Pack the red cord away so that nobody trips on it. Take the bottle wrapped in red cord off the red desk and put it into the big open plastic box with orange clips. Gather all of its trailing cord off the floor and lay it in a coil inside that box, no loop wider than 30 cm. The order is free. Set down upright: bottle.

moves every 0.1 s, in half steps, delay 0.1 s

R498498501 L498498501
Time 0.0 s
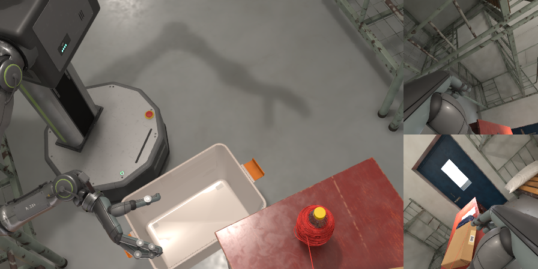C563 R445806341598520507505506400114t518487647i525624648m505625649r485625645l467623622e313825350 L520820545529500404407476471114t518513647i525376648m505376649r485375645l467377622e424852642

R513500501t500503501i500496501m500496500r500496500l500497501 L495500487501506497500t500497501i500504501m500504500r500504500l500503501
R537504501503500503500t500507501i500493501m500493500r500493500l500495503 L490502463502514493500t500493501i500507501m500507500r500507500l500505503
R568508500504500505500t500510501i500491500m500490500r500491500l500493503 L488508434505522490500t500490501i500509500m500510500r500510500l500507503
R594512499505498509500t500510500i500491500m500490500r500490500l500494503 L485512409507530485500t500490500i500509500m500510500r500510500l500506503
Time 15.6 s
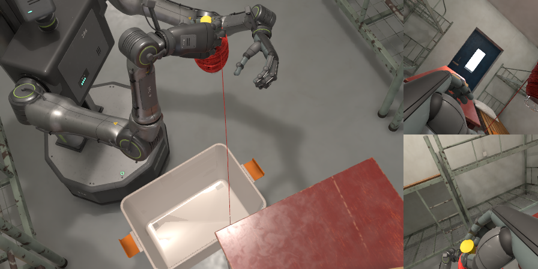C563 R481762463514562577598500482023t518536648i526578649m505576650r485569644l467574630e429809405 L508839471439517423428527564066t518486648i525402650m505402649r485401645l467399630e468891566

hold
hold
hold
hold
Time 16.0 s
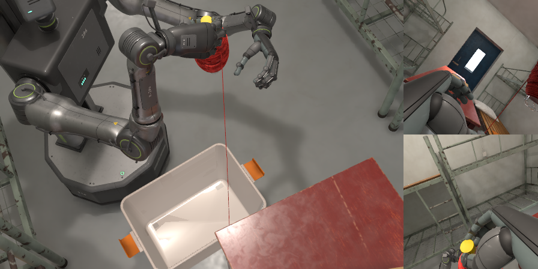C563 R481762463514562577598500482023t518536648i526578649m505576650r485569644l467574630e429809405 L508839471439517423428527564066t518486648i525402650m505402649r485401645l467399630e468891566

hold
hold
hold
hold
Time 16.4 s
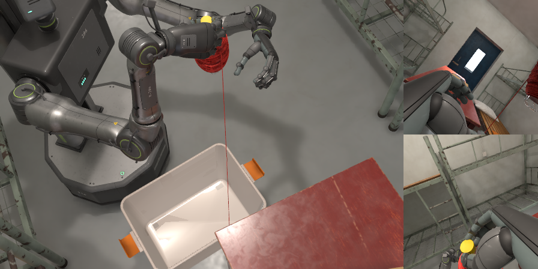C563 R481762463514562577598500482023t518536648i526578649m505576650r485569644l467574630e429809405 L508839471439517423428527564066t518486648i525402650m505402649r485401645l467399630e468891566

hold
hold
Rt505529489m501487494
hold
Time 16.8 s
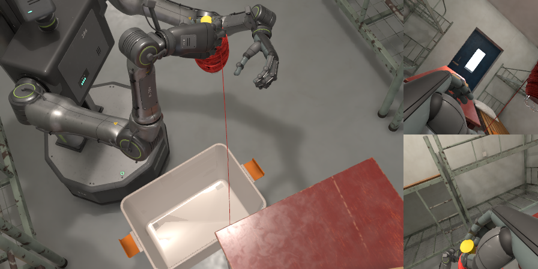C563 R481762463514562577598500482023t518536648i526578649m505576650r485569644l467574630e429809405 L508839471439517423428527564066t518486648i525402650m505402649r485401645l467399630e468891566

hold
hold
hold
hold
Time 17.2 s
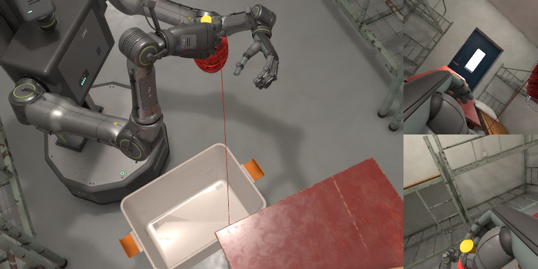C563 R481762463514562577598500482023t519536648i526578649m505575649r485568644l467574630e429809405 L508839471439517423428527564066t518486648i525402650m505402649r485401645l467399630e468891566

L483504478500498500500t500499500i500501500m500501500r500501500
L470510456499496498500t500496500i500504500m500505500r500505500l500503500
L454514430497494499500t500493500i500508500m500508500r500508500l500507500
L444518414497494497500t500490500i500510500m500510500r500510500l500509500
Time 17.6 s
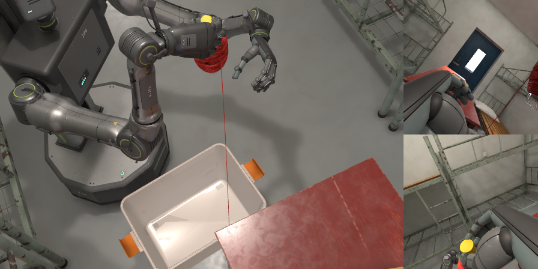C563 R481762463514562577598500482023t519536648i526578649m505575649r485568644l467574630e429809405 L506840466440517422427528563060t518483648i525405650m505405649r485405645l467402630e467892564

L436520404497494497500t500490500i500506500m500505500r500505500l500510500
L435522401499494496500t500497500i500505500m500505500r500505500l500503500
Rt502529489i498481493m500488495 L434520403499494496500t500497500i500504500m500504500r500504500l500503500
L436520409t500496499i500505499m500502499
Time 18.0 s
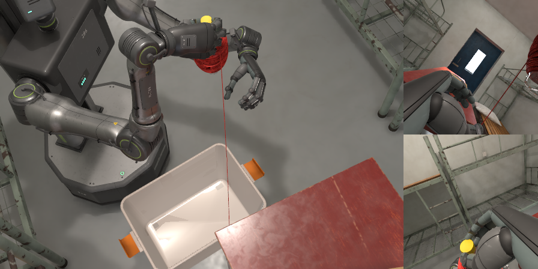C563 R481762463514562577598500482023t519536648i526578649m505575649r485568644l467574630e429809405 L496843451443517420425530560042t518474648i525414650m505414649r485413645l467411630e459900550

L441516417t500499500i500501500m500501500r500501500l500500499
L447514426t500500499l500501500
L455512436t500501500l500501500
L461508448500498500500
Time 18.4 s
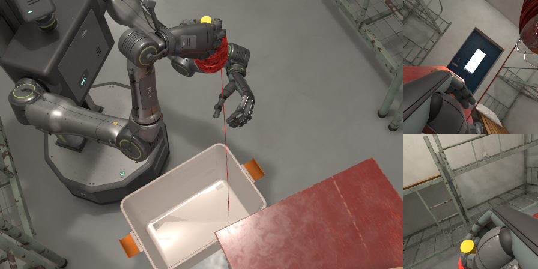C563 R481762462514562577598500482023t518536648i524578649m504575649r485568644l467574630e429809405 L487847437444517419425530559039t518472648i525416650m505416649r485415645l467412630e450904536

L475504467
L485500484
hold
L496498500
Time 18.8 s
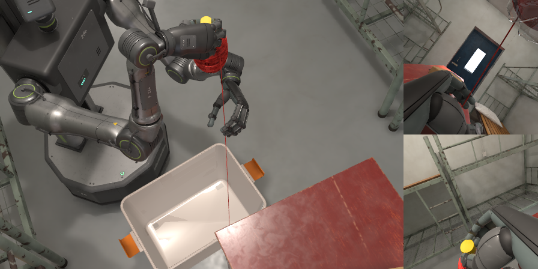C563 R481762462514562577598500482023t518536648i524578649m504575649r485568644l467574630e429809405 L483848431444517419424530558039t518473648i525416650m505416649r485415645l467413630e445905529

hold
hold
hold
R478506510 L517502487494498496500t500499500i500503500m500502500r500502500l500502500
R456518519 L537504469489494493500t500495500i500507500m500505500r500505500l500505500
